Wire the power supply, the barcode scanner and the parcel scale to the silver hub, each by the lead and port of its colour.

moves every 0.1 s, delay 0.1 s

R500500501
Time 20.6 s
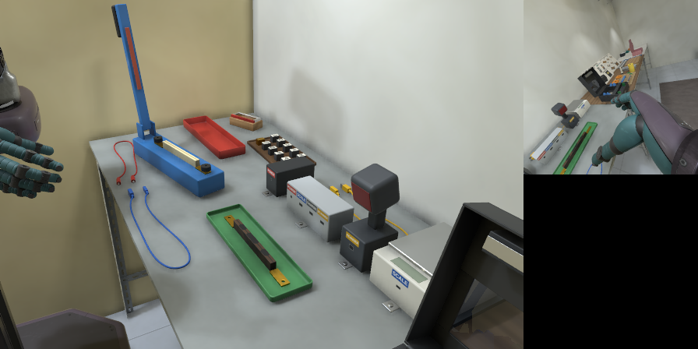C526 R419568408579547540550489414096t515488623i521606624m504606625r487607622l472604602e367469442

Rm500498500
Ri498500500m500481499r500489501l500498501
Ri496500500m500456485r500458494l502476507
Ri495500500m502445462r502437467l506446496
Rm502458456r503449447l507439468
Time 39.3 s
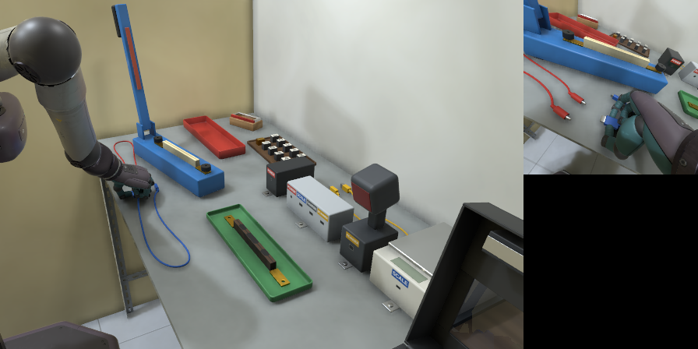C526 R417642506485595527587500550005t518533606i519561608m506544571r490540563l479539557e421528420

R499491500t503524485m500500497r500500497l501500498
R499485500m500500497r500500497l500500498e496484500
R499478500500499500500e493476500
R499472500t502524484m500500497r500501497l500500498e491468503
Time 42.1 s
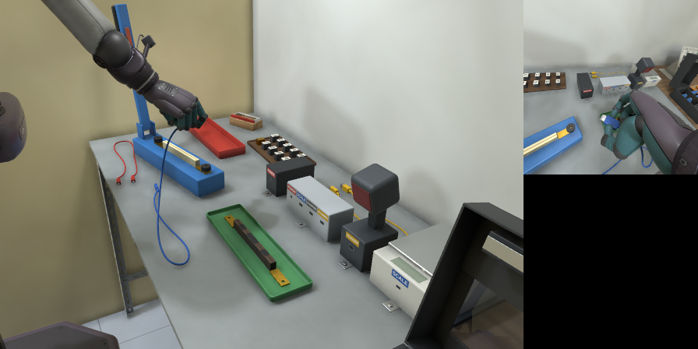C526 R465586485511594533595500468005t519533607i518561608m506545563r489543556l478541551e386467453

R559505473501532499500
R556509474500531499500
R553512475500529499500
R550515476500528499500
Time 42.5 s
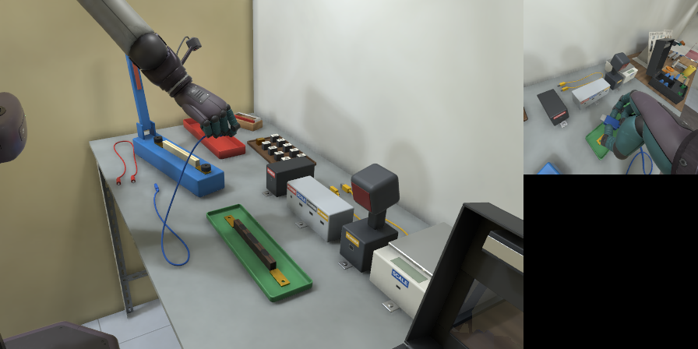C526 R485588477523593528578500437005t519533607i518561608m506545563r489543556l478541551e397472464

R548517476500526499500
R545520478500525499500
R539527481500521500500
R531535485500518500500
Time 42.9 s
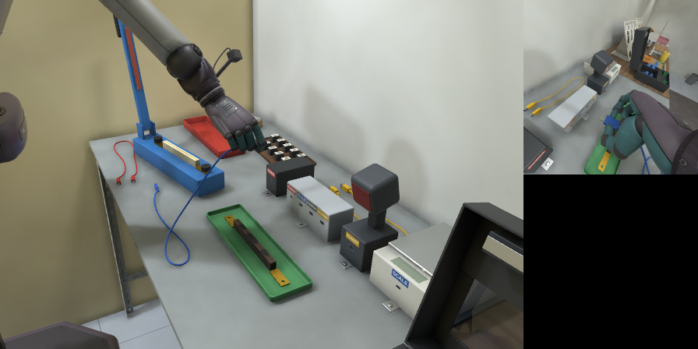C526 R501594469530593521557500418005t519533607i518561608m506545563r489543556l478541551e410482466

R521545490500512500500
R512551494500507499500
R505555498
R501554499
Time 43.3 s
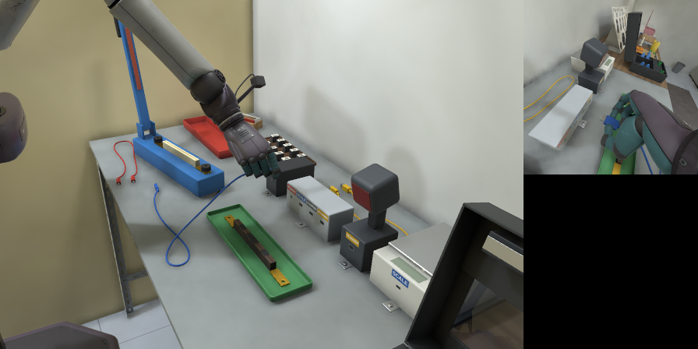C526 R507610466532593518547500412005t519533607i518561608m506545563r489543556l478541551e421495468

R499548500
R498539499
R499528500
R499518500
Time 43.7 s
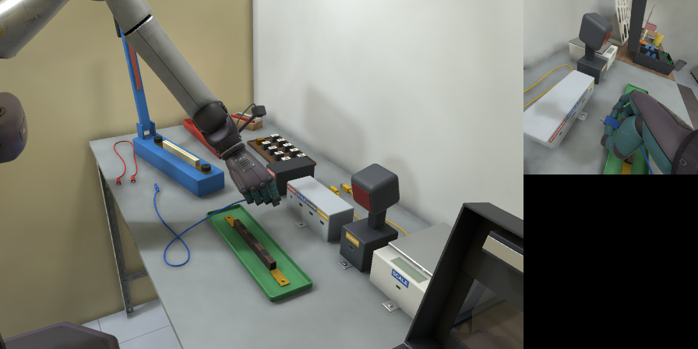C526 R508625467533593518547500412005t519533607i518561608m506545563r489543556l478541551e427505471

R499510500
hold
hold
hold
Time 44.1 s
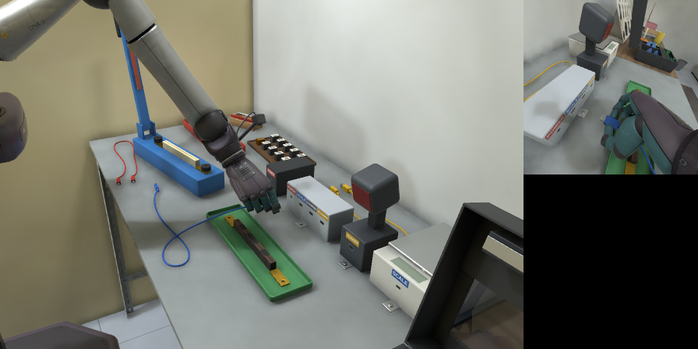C526 R508628467533593518547500412005t519533607i518561608m506545563r489543556l478541551e428507472

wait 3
R504501502500500501500
R510504505499498502500
R519509510499496504500
R525512512499495505500
R525512512499495504500
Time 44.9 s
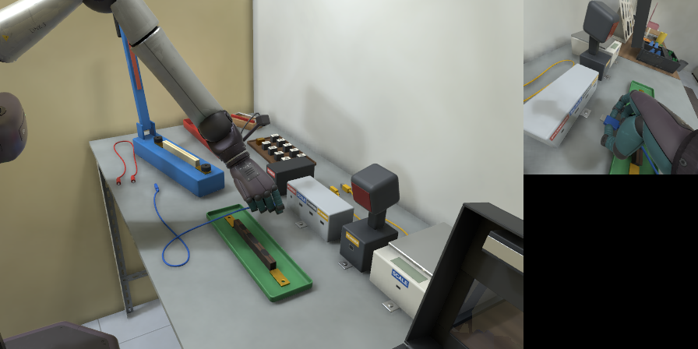C526 R511629469530594518550501413005t519533607i518561608m506545563r489543556l478541551e430511471

R520509510499496503500
R512504506
R505501503
hold
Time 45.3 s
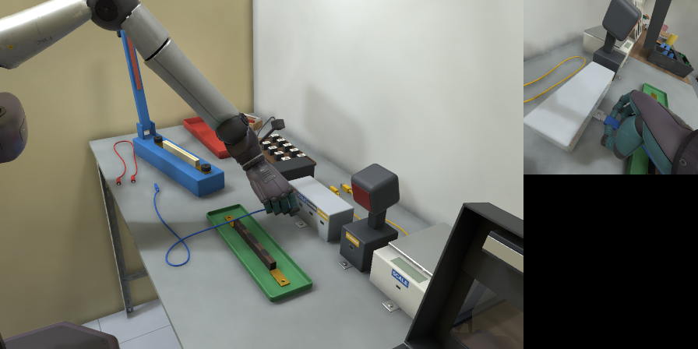C526 R518633472526595518553502415005t519533607i518561608m506545563r489543556l478541551e432517469

R499499500500500500500
hold
hold
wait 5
R502499501
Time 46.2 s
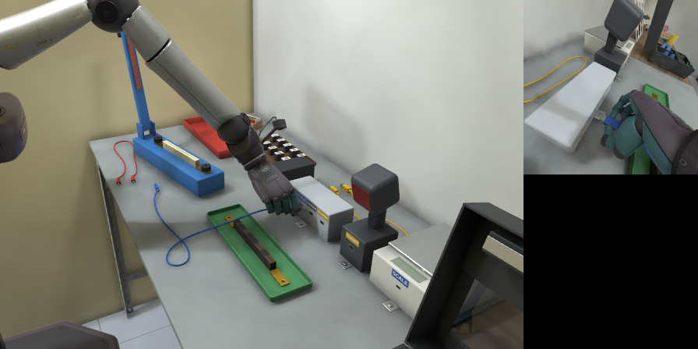C526 R518633472525595518553502415005t519533607i518561608m506545563r489543556l478541551e432517469

R505499502
R506499503
R506499503
R505499503
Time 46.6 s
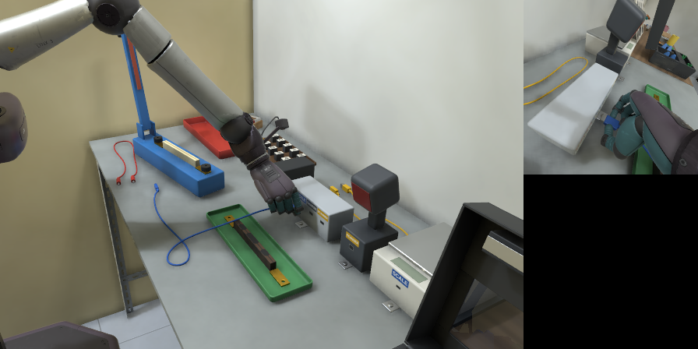C526 R520632473525595518553502415005t519533607i518561608m506545563r489543556l478541551e432518469

R504499503
R503500502
R502499502
R502499501
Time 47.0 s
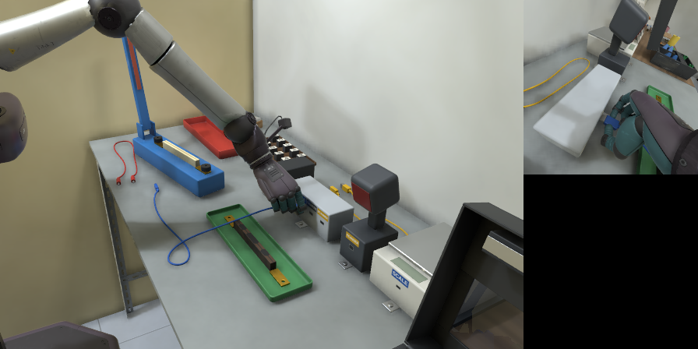C526 R521633474525595518553502415005t519533607i518561608m506545563r489543556l478541551e433520469

R501499501t500524483i505475482
R502499501
hold
R501499502
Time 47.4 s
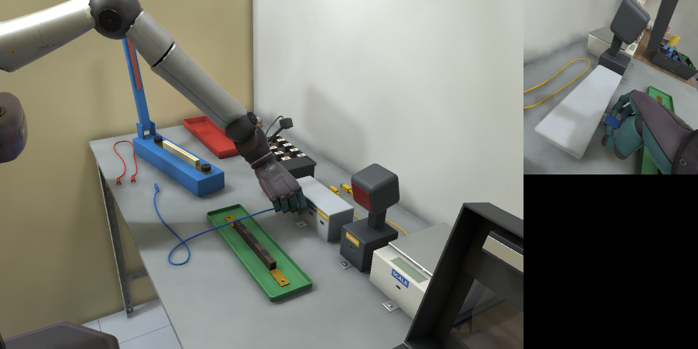C526 R522633474525595518553502415005t517533606i519562609m506545563r489543556l478541551e433520469

R501499503
R501499504
R502499504t503523485i505474481
R503499505
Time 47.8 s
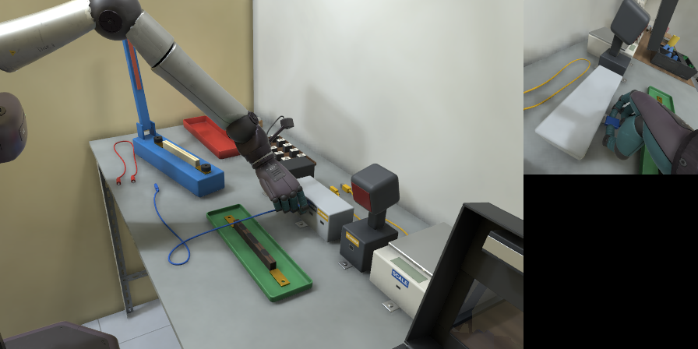C526 R523632474525595518553502415005t516534606i519562609m506545563r489543556l478541551e433521469

R503500505
hold
hold
R500499503
R499499502
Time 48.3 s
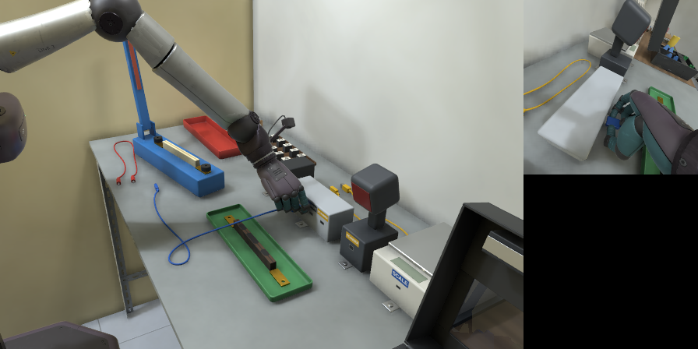C526 R523632474525595518553502415005t515534606i518562609m506545563r489543556l478541551e433521469

hold
hold
hold
Rt506523485
hold
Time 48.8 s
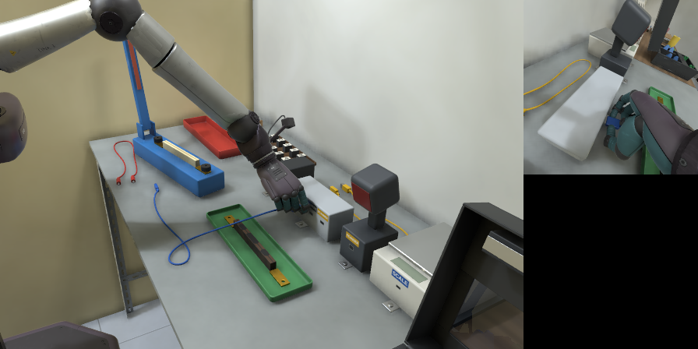C526 R523632474525595518553502415005t515534606i518562609m506545563r489543556l478541551e433521469

hold
R499500503t503513494i502485492
Rt499500500i500499500
R499500502t500498500i500502500
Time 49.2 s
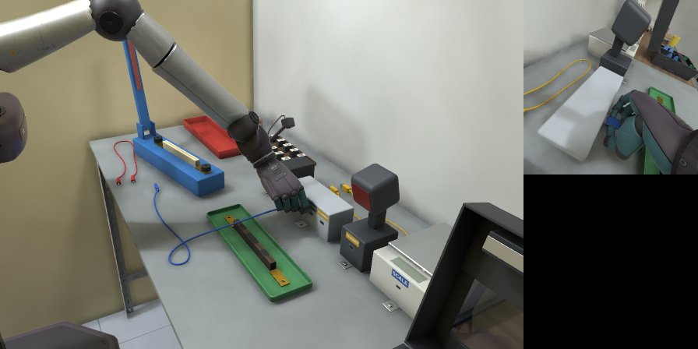C526 R523632474526595518553502415005t515533606i518562609m506545563r489543556l478541551e433521469

Rt500496500i500504500
Rt500495501i500504500
Rt500497500
Ri500502500
